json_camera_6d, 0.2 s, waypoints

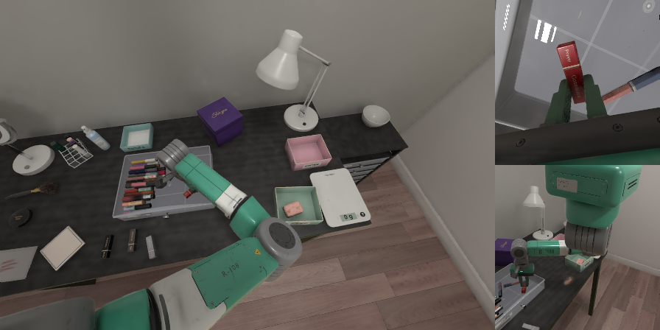R -202 84 716, 0 48 88, -71 -62 34, 18. Base. Camera 1456, 0 -48 -87
{"arm": {"position": [-0.202, 0.084, 0.716], "rotation": [-0.705, 0.622, -0.342, -0.709, -0.616, 0.342], "gripper": 0.018}, "base": [0.000, 0.000, 0.000]}

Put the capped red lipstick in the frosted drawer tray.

{"arm": {"position": [-0.201, 0.085, 0.718], "rotation": [-0.705, 0.621, -0.342, -0.709, -0.616, 0.343], "gripper": 0.010}, "base": [0.000, 0.000, 0.000]}
